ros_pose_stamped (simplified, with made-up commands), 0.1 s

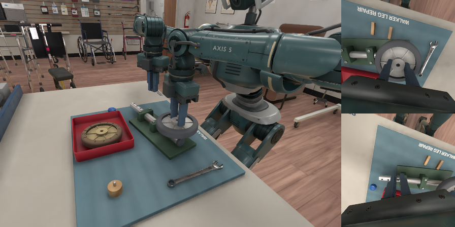R 400 -57 133, 0 -1 -100, -51 86 0, 12. L 410 154 116, 0 0 -100, 0 100 0, 33. Base. Camera 649 541 382, -42 -76 -48, -89 46 5
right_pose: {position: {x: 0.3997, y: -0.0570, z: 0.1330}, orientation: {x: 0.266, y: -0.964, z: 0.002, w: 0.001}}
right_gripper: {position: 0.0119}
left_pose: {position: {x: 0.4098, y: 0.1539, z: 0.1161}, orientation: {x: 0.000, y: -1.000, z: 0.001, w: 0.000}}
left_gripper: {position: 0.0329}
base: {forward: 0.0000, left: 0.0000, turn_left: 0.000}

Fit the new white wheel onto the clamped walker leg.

right_pose: {position: {x: 0.3996, y: -0.0570, z: 0.1330}, orientation: {x: 0.266, y: -0.964, z: 0.002, w: 0.001}}
right_gripper: {position: 0.0000}
left_pose: {position: {x: 0.4098, y: 0.1539, z: 0.1001}, orientation: {x: 0.000, y: -1.000, z: 0.002, w: 0.000}}
left_gripper: {position: 0.0000}
base: {forward: 0.0001, left: -0.0001, turn_left: 0.000}
